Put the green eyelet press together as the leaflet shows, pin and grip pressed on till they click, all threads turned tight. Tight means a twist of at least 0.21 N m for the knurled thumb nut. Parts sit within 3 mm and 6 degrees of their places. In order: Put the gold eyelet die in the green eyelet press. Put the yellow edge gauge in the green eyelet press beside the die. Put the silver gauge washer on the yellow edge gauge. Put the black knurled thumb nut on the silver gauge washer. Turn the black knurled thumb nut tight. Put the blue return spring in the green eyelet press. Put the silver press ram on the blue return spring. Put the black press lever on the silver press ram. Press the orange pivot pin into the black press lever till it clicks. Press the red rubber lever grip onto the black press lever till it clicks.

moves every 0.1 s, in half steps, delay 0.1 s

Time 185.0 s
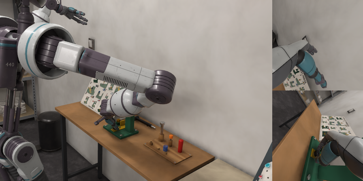C520 R479702639546585527460493591010t516537653i523582654m509554582e532598528 L411553768596527490504455411119t521514652i530370654m506370654e305618706

R500500503499542498500t511531489m500501498
R494500502500542497500
R494498502500542497500e487540547
R494498502500542500500t512529489i505472490
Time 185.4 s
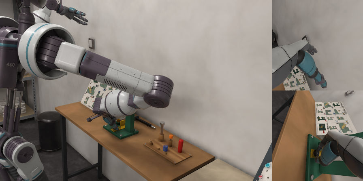C520 R481702639552584512488494599010t516538652i523582654m509555579e531606536 L411553768596527490504455411119t521514652i530370654m506370654e305618706

R488498502500540500500
R487498503499538498500
R486498502499524498500e488526539
hold
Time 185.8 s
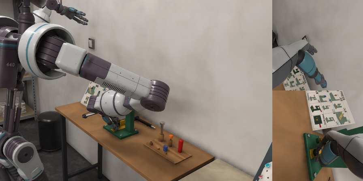C520 R482702639554584496518493598008t518540652i524580654m509556578e527613544 L411553768596527490504455411119t521514652i530370654m506370654e305618706

hold
Rt513528489
Rt510522493i502480494
R487498500498500501500t503507498i500493498
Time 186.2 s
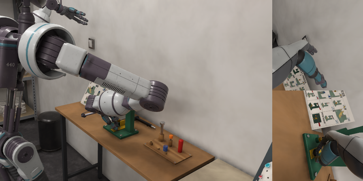C520 R482702639554584494521493597008t517540652i524580654m509556578e527614546 L411553768596527490504455411119t521514652i530370654m506370654e305618706

R487498500500500503500t500499500i501500500
Ri501500500
Rt501500500
R496500501t501500500i500499500
